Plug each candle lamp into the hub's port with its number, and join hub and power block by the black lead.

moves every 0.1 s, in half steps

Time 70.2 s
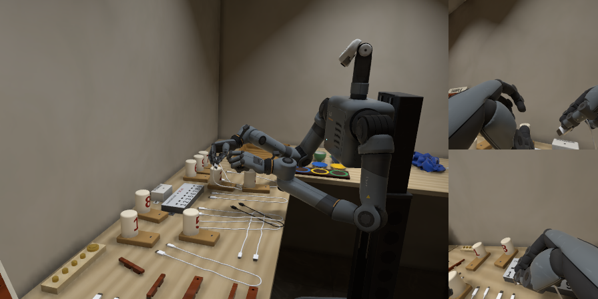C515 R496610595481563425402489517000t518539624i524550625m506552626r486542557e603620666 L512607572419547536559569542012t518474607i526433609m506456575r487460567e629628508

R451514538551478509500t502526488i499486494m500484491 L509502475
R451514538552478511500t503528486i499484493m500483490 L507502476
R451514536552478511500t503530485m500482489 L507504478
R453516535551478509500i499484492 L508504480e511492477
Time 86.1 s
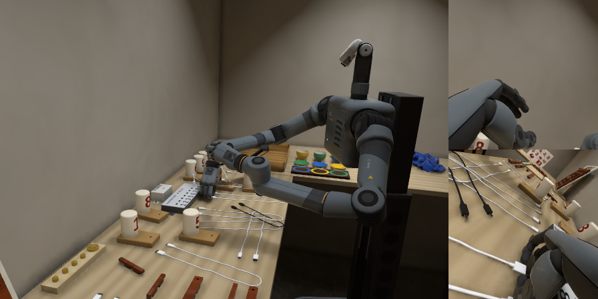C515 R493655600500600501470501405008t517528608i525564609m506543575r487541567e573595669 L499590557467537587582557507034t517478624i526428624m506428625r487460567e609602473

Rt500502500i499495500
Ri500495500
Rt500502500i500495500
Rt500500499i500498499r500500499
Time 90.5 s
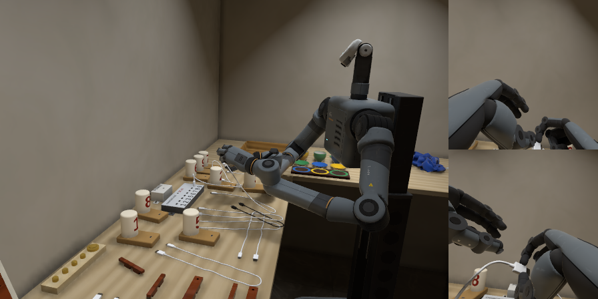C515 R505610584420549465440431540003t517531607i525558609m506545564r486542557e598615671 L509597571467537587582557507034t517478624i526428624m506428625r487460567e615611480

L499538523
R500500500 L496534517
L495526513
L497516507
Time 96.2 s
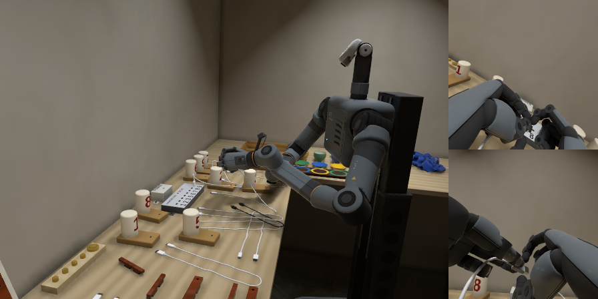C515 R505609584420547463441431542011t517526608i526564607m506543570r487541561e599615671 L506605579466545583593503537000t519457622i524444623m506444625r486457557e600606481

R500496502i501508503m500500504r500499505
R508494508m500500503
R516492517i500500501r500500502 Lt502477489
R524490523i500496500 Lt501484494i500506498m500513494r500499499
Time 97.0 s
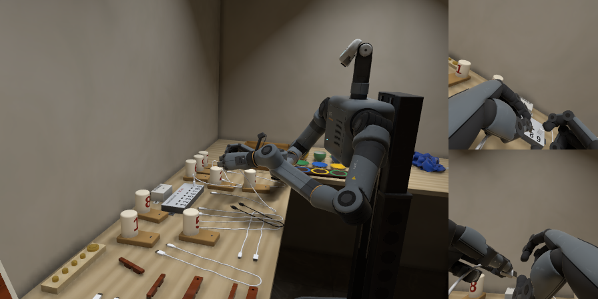C515 R510607589420547463441431542011t518527608i526566609m506543574r487540567e603615675 L506606580466545583593503537000t519457622i524445623m506445625r486456556e600606481

hold
hold
R492510508511498493500 L498492490499502504500
R483520516523496485500 L494488483498504509500
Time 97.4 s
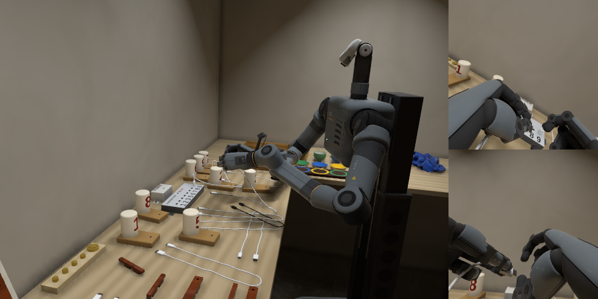C515 R510608590421549464439431539011t518527608i526566609m506543574r487540567e603614676 L506605579466545583593504536000t519457622i524445623m506445625r486456556e601606480

R480522519530494477500e479474523 L491486477498506511500
R480522519535494472500 L490484475497508515500
R478522519541492470500 L490484474496508517500e510482479
R478520519544492468500 L490484475496508517500
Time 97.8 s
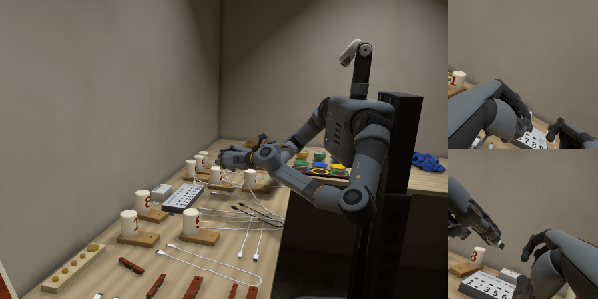C515 R505614594434571476425437518011t518527608i526566609m506543574r487540567e597608680 L504602574466543583594514531000t519457622i524445623m506445625r486456556e603603476

R477520517544492466500 L490482475496510519500
R481522515544490466500 L490484474497510521500
R481520515542484466500e450450507 L490484472497512521500
R481520516538478467500e456446512 L492482473497512521500
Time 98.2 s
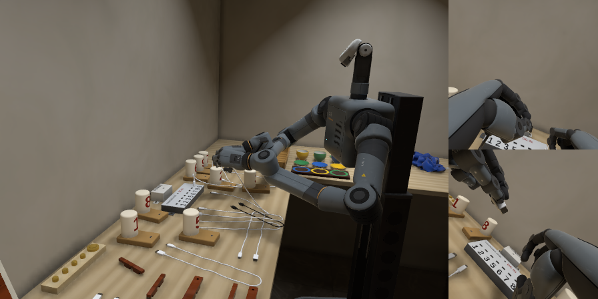C515 R502619598456590497411456493011t518527608i526566609m506543574r487540567e587599681 L502598568466541585593529523000t519457622i524445623m506445625r486456556e605601473

R479520517532470470500e465446516 L492482473495510522500
R481522516526462470500 L490482475495510522500
R482520518524460468500 L490482475497510521500
R482520518524460470500 L490486475498510519500
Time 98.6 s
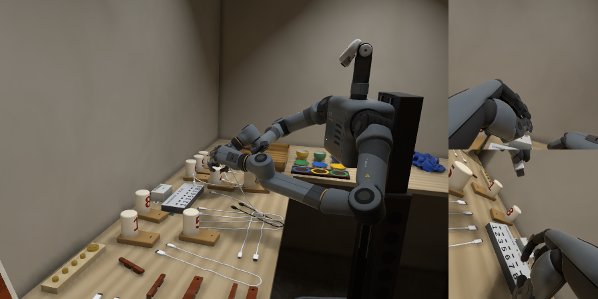C515 R498624602477597509410482461011t518527608i526566609m506543574r487540567e580587685 L500594563467539586588545514000t519457622i524445623m506445625r486456556e608601473

R481522516523458472500 L490486475497508515500
R481524516516456478500 L490484475497508515500
R482526520505450487500 L491484477497506513500
R485528524496446493500 L492486481498504509500
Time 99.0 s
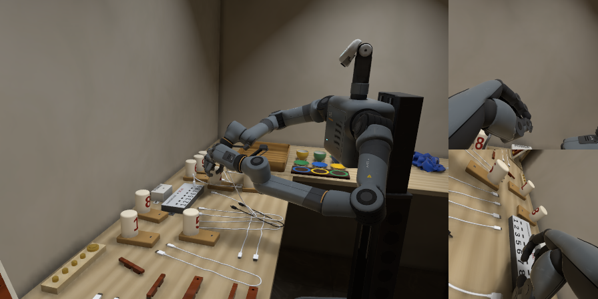C515 R495630606488598515427501431011t518527608i526566609m506543574r487540567e575578685 L498591557467537587583554508000t519457622i524445623m506445625r486456556e608601472

R485528524493448495500 L496490491499502504500
R485530524493452495500
R486530520493456497500
R487532515494464499500
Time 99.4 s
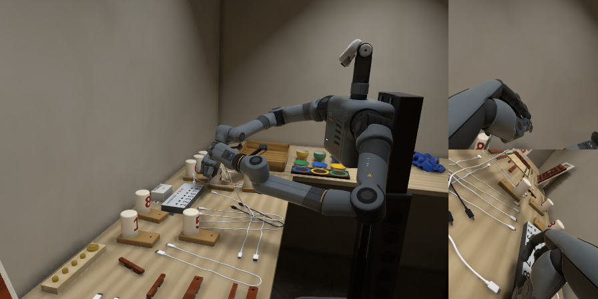C515 R491637610487599505457499410011t518527608i526566609m506543574r487540567e575575686 L497590556467537587582556507000t519457622i524445623m506445625r486456556e608600472

R492540510496476499500
R497544507498488498500
R501530504500494500500
R500510500500498500500
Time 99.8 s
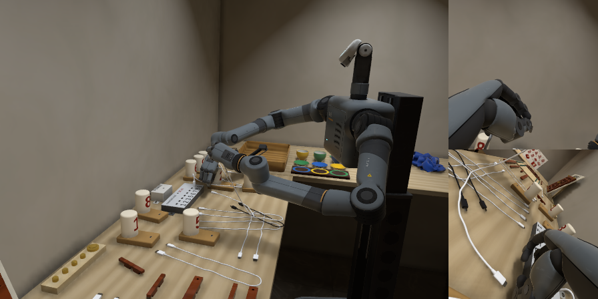C515 R490644611487599501468497405011t518527608i526566609m506543574r487540567e574578683 L497590556467537587582556507000t519457622i524445623m506445625r486456556e608600472

hold
hold
R514502499499512496500i500497500
R528506496499522494500t500502500i500496500
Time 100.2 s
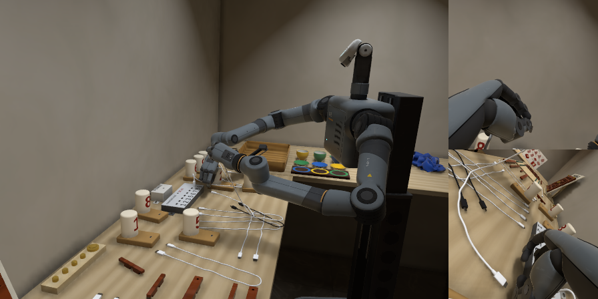C515 R491645611489599501465497406011t518527608i526565609m506543574r487540567e574578684 L497590556467537587583556507000t519457622i524445623m506445625r486456556e608600472

R534508495498530492500t500503500
R532508495496534491500t500500499i500499500
R528512496496534491500t500503498i500496498m500500499r500500499e518506515
R526518496498532490500t500501500i500499500m500500501r500499500
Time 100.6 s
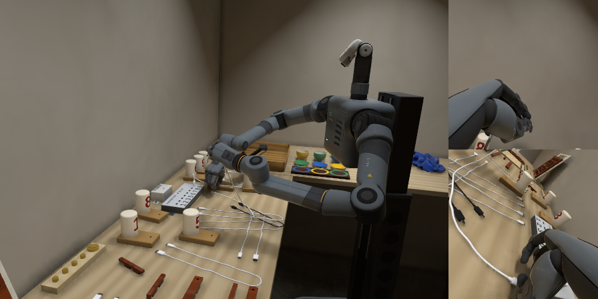C515 R498647610495600501443498418007t518529607i525562608m506543574r487540566e579579688 L497590556467537587582556507000t519457622i524445623m506445625r486456556e608601472

R518524498498526492500t500503499i500496498m500500499r500500499
R514532499497518495500t500500501i500502501m500500501r500500501
R508532498497510497500
R502526500
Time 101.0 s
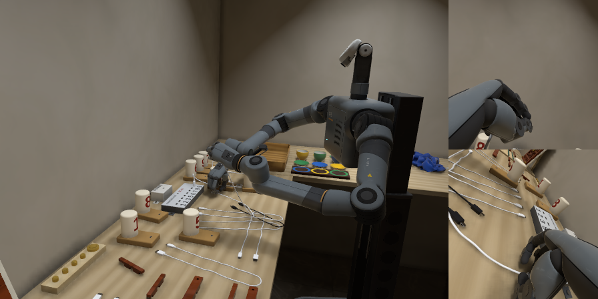C515 R501653610500600500432500427005t518530607i525561608m506543575r487540567e581584688 L497590556467537587582556507000t519457622i524445623m506445625r486456556e608601472

R500516500
hold
hold
hold
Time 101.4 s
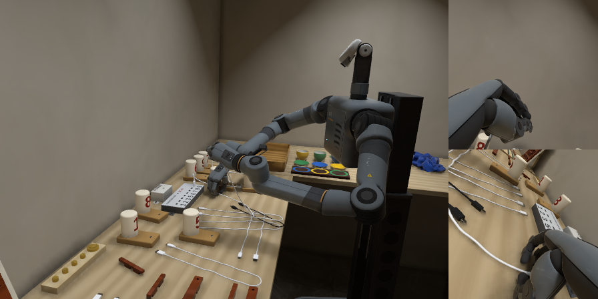C515 R501655610500600500432500427006t518530608i525562609m506543575r487540567e581585687 L497590556467537587582556507000t519457622i524445623m506445625r486456556e608600472

R500500500
R500502500
R500504500
hold
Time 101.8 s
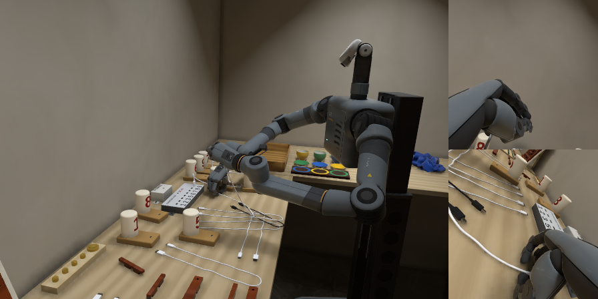C515 R501655610500600500432500427006t518530608i525562609m506543575r487540567e581585687 L497590556467537587582556507000t519457622i524445623m506445625r486456556e608601472

R500502500t500505500i500495500
hold
Ri500495500
Rt500503500i500495500
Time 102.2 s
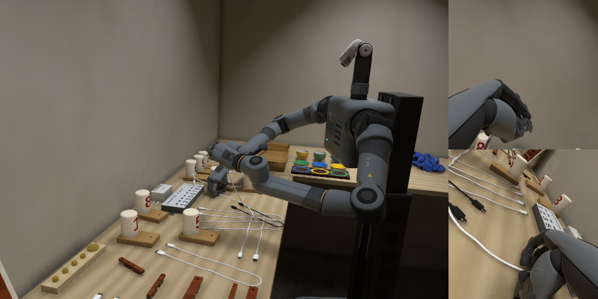C515 R501655610500600500432500427000t518535607i525557609m506543575r487540567e581585687 L497590556467537587582556507000t519457622i524445623m506445625r486456556e608601472

R500502500i500495500
Rt500503500i500495500
R500504500t500503500i500495500
Rt500504500i500495499
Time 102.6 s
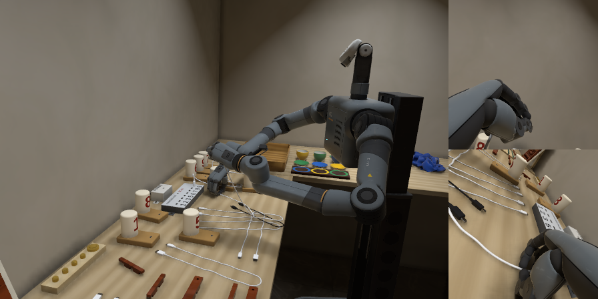C515 R501655610500600500432500427000t518537608i524552609m506543575r487540567e581585687 L497590556467537587582556507000t519457622i524445623m506445625r486456556e608601472

Ri500495499
Rt500501499i500498499
Rt500505498i499495497m500500498r500500498
R502504502t500508496i499492495m500500497r500500497
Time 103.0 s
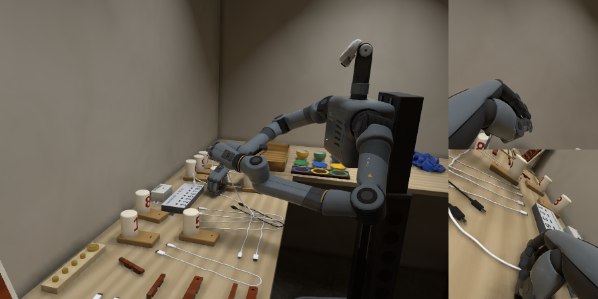C515 R501655610500600500432500427000t518537608i524551609m506543575r487540567e581585687 L497590556467537587582556507000t519457622i524445623m506445625r486456556e608601472

Rt501509496m500500497
Rm500500497r500500497
Rm500500497r500500497
Rm500500497r500500497
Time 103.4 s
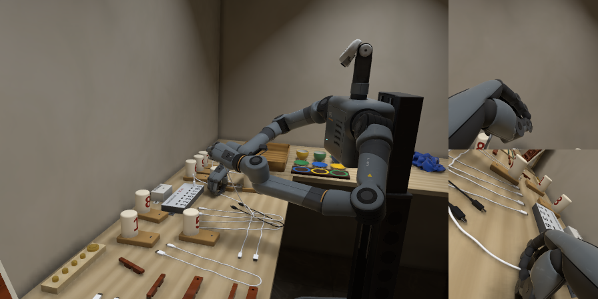C515 R501655610500600500432500427000t518537608i524551609m506543570r487540563e581585687 L497590556467537587582556507000t519457622i524445623m506445625r486456556e608601472

Rm500500497r500500497
Rm500500497r500500497
Rm500500497
R503502495502500500500m500500497r500501498
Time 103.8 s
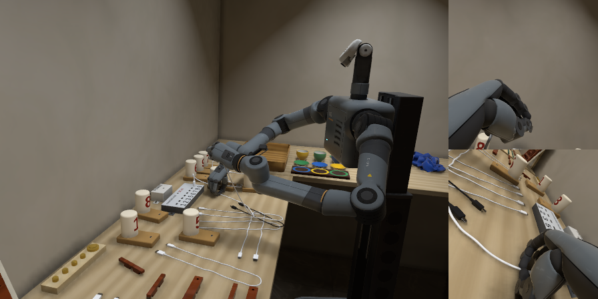C515 R501655610500600500432500427000t518537608i524551609m506543567r487540559e581585687 L497590556467537587582556507000t519457622i524445623m506445625r486456556e608601472

R510500488r500501498
R516500480m500501498
R518500480r500501499
R513500485t500507497i499494496m500501500r500501500
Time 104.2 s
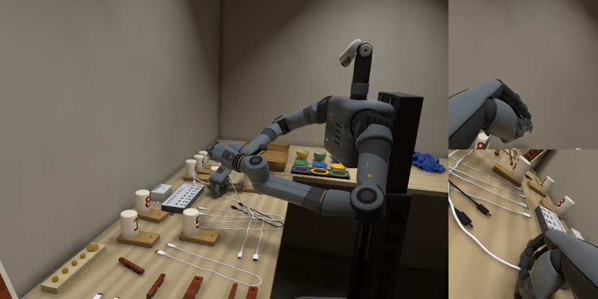C515 R504655607500600501432501427000t518537608i524551609m506544564r487542557e581586687 L497590556467537587582556507000t519457622i524445623m506445625r486456556e608601472

R507500492t500501498i500501498m500500505r500500504
R502500498t499495499i501509499m500501507r500499505
Rt499493500i501511500m500499509r500499505
Rt499493501i501510501m500499507r500500506
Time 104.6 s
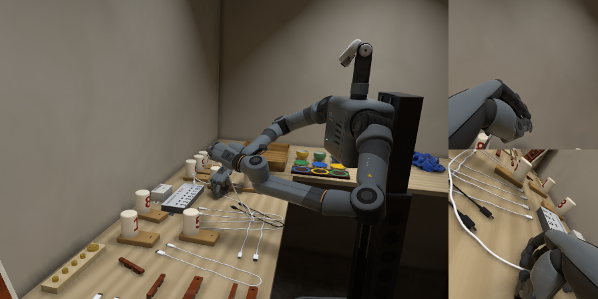C515 R505655606500600501432501427001t517534607i525558608m506544571r487541562e582587687 L497590556467537587582556507000t519457622i524445623m506445625r486456556e608600472

Rt500497501i500504501r500499505
Ri500501500
hold
R500490500t500496500i500504500
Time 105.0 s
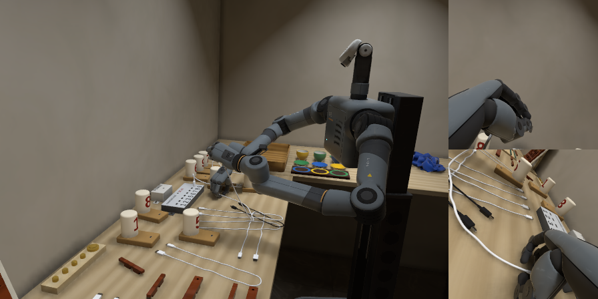C515 R505655606500600501432501427006t517530608i525562609m506543575r487540567e582587687 L497590556467537587582556507000t519457622i524445623m506445625r486456556e608600472

R500472500
R488460509503498505500
R468458521507494511500
R454466531507492515500
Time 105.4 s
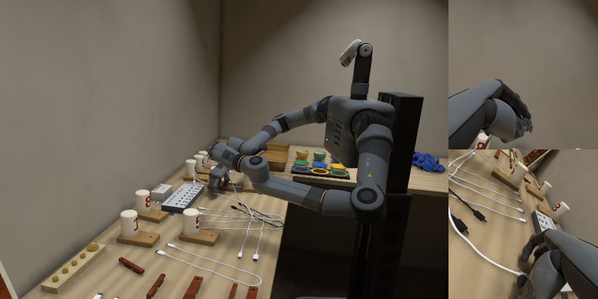C515 R501648608496600503433500426011t517527608i526566609m506543575r487540567e581583688 L497590556467537587582556507000t519457622i524445623m506445625r486456556e608601472

R448478532507494513500
R460488523504496509500
R482494510
hold
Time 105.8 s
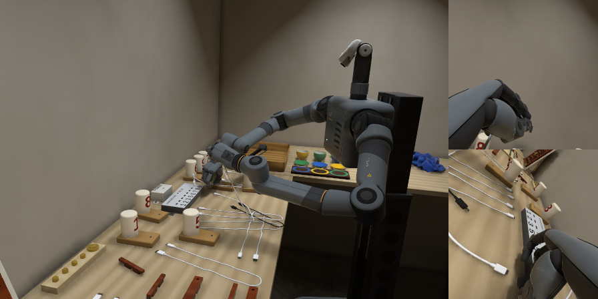C515 R493645613489599506436498423011t517527608i526566609m506543575r487540567e579581688 L497590556467537587583556507000t519457622i524445623m506445625r486456556e608601472

hold
hold
R507516496
R514530491500502500500
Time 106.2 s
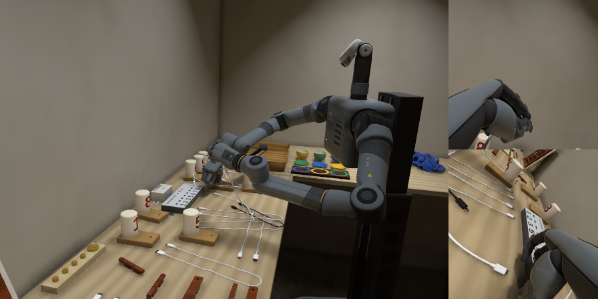C515 R493645613489599506436497423011t517527608i526566609m506543575r487540567e579581688 L497590556467537587582556507000t519457622i524445623m506445625r486456556e608600472

R516536488
R512534489500502500500
R507528494
R503522497500502500500
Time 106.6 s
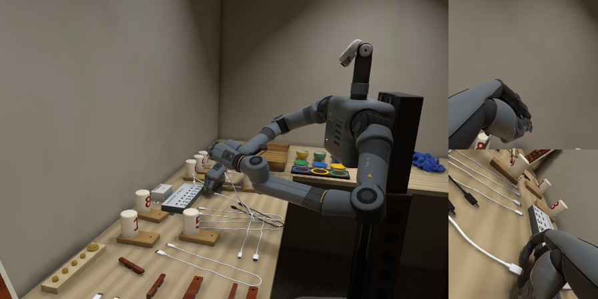C515 R496653610489599506435498424011t517527608i526566609m506543575r487540567e580586686 L497590556467537587582556507000t519457622i524445623m506445625r486456556e608600472

R500512500
hold
R500500500
hold
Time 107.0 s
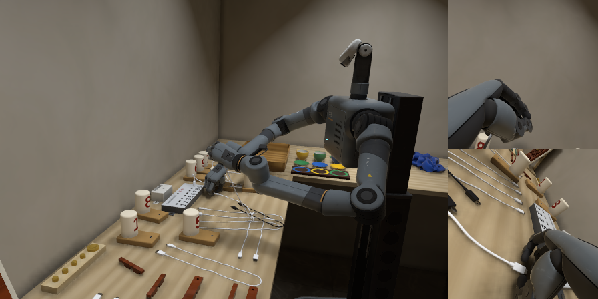C515 R496655610489599506434497425011t517527608i526566609m506543575r487540567e581587686 L497590556467537587582556507000t519457622i524445623m506445625r486456556e608600472

hold
R500502500
R500504500
R500506500
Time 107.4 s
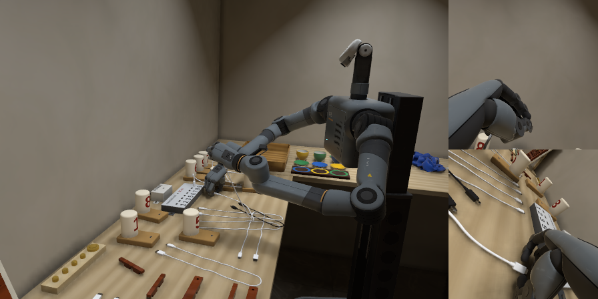C515 R496655610489599506434497425011t517527608i526566609m506543575r487540567e581587686 L497590556467537587582556507000t519457622i524445623m506445625r486456556e608601472

R502506502t500503500i500497500
Rt500505500i499495500
R500506500
Ri499495500
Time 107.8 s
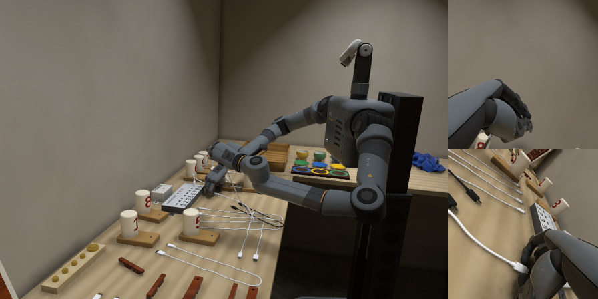C515 R496655610489599506434497425005t517530607i525562609m506543575r487540567e581587685 L497590556467537587582556507000t519457622i524445623m506445625r486456556e608601472

Ri499496500
R500506502i499496500
Rt500502500i500500501
Rt501500500i500499500m500500499
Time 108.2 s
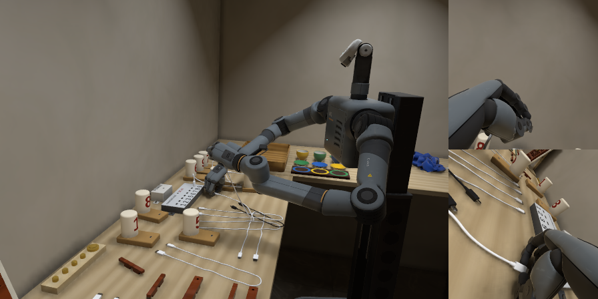C515 R496655610489599506434497425003t517531607i525558609m506543575r487540567e581587685 L497590556467537587582556507000t519457622i524445623m506445625r486456556e608601472

Rt501504498i500495497m500500497r500500498
Rt501507496i499492495r500500497
Rt501508497i499492496m500500497
R502506500t501509497i499491496m500500497r500500497
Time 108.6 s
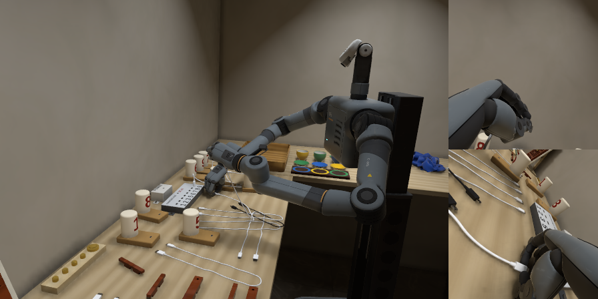C515 R496656610489599506434497425001t517533606i525557607m506543572r487540564e581587685 L497590556467537587582556507000t519457622i524445623m506445625r486456556e608601472

Rm500500497r500500497
Rt502507498i499493497m500500497r500500497
R500506502t503506499i500494498m500500497r500500497
Rm500500497
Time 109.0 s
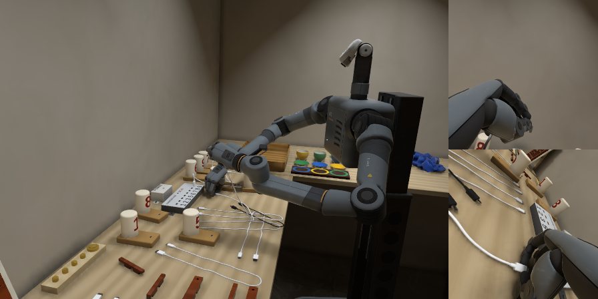C515 R496656610489599506434497425000t516533606i525556607m506544568r487540560e581587685 L497589556467537587582556507000t519457622i524445623m506445625r486456556e608600472

hold
R500504502t502506498m500501498r500501499
R500494502
R500478502
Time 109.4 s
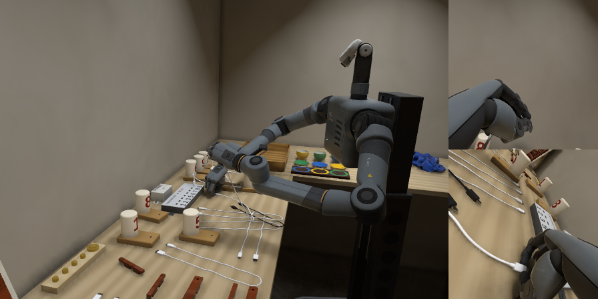C515 R496655610489599506434497425000t516534606i525556608m506544565r487541559e581587686 L497590556467537587582556507000t519457622i524445623m506445625r486456556e608601472

R500454500t502508497i499492496r500501499
R500436500
R502416498
R502404500
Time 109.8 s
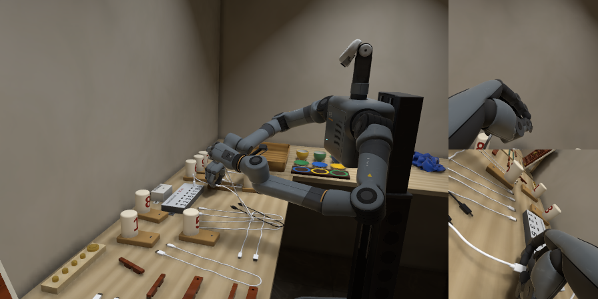C515 R496642610489599506434497425000t516534607i525556608m506545565r487542558e580581688 L497590556467537587582556507000t519457622i524445623m506445625r486456556e608601472

R500400500
R500404498
R500414498
R500430500
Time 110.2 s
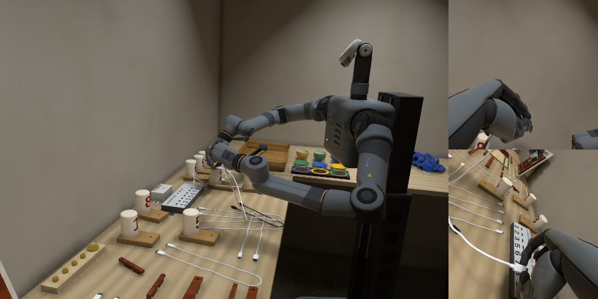C515 R496622610489599506434497425000t516534607i525556609m506545565r487542558e579572691 L497590556467537587582556507000t519457622i524445623m506445625r486456556e608601472

R500460500e494476501
hold
hold
hold
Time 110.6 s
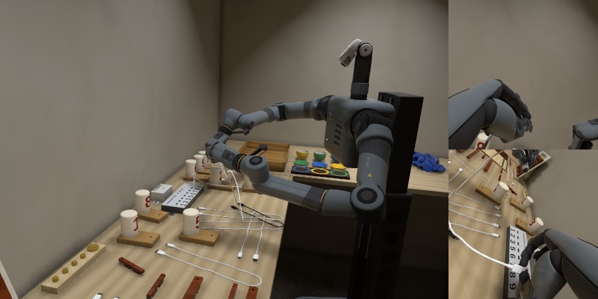C515 R496617610489599506434498425000t516534607i525555608m506545565r487542558e579569691 L497590556467537587582556507000t519457622i524445623m506445625r486456556e608600472

hold
R502500500t503509496i499492496
Rt503508497i500494497m500500499r500501499
Rt503505498i500496498m500500498 B501500496
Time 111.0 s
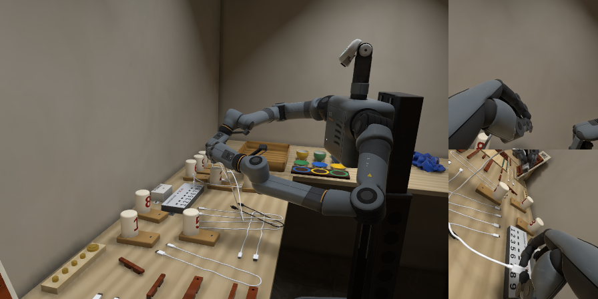C515 R496617610489599506434498425000t516534607i525555608m506545565r487542558e579569691 L497590556467537587582556507000t519457622i524445623m506445625r486456556e608600472

Rr500501499 B503500484
B507500466
R499502504 L499500504 B510500448
L498502509 B512499437
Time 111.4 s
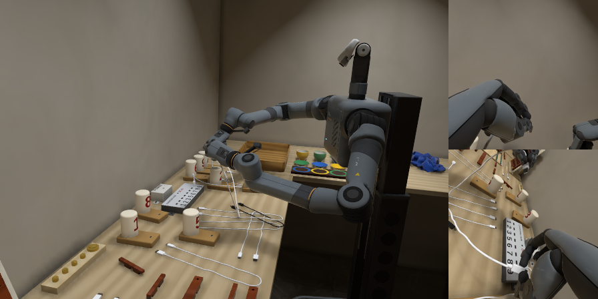C515 R497616619489599507430498429000t517533608i525555608m506545563r486543557e586569697 L494589565473537589583556502000t519457622i524445623m506445625r486456556e596600476

R499502506 B513499432
B513499434
R502498500 L502498500 B512499440
B510499451
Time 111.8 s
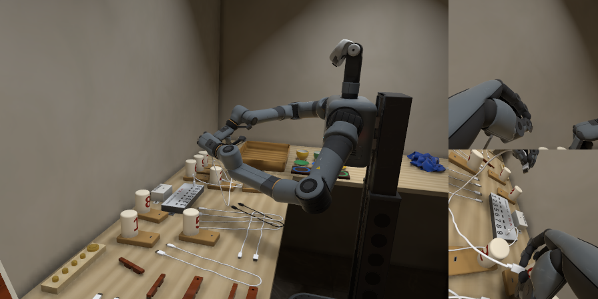C515 R502617653491599509416498446000t517533608i525555608m506545563r486543557e604569708 L488590601493537593581556484000t519457622i524445623m506445625r486456556e570601489

B507500466
L501500496 B503500484
R499498494 L500498492
hold
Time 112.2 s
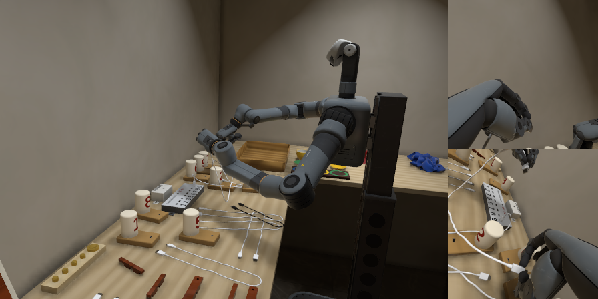C515 R505617663492599509412497452000t517533608i525555608m506545563r486543557e611569710 L487590611499537593580556478000t519457622i524445623m506445625r486456556e562600494

hold
hold
hold
hold
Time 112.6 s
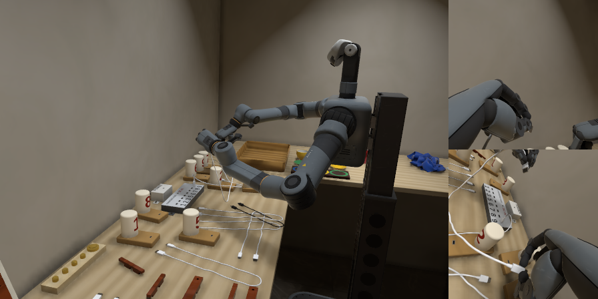C515 R505617662492599510413498451000t517533608i525555608m506545563r486543557e610569710 L487590610499537593580556479000t519457622i524445623m506445625r486456556e563600494

Rt501506497i500497499 L502500500
hold
hold
R511496495492508508500 L486518493489502505500
